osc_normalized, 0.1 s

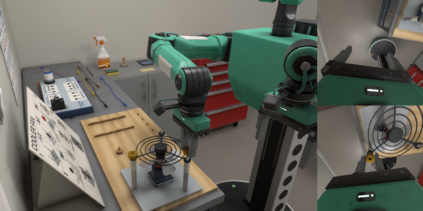R 561 169 177, 0 0 -100, 1 -100 0, 29. L 436 356 264, 0 0 -100, 0 -100 0, 110. Base. Camera 904 649 605, -41 -80 -44, -89 45 1

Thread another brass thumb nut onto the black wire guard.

[0.004, 0.000, -0.010, 0.000, 0.000, 0.000, 1.00, 0.000, 0.000, 0.000, 0.000, 0.000, 0.000, -1.00, 0.000, 0.000, 0.000]
